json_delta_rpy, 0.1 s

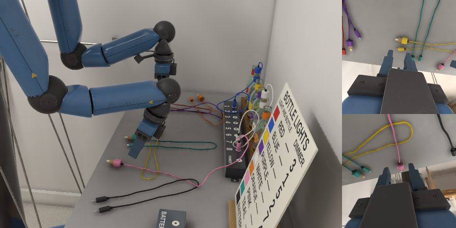R 377 -11 77, -41 5 -91, -12 -99 0, 46. L 421 250 157, 0 0 -100, 0 -100 0, 30. Base. Camera 582 -996 675, -9 90 -43, 99 12 3

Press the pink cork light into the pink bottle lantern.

{"right": {"position": {"x": -0.7, "y": 0.0, "z": -0.3}}}
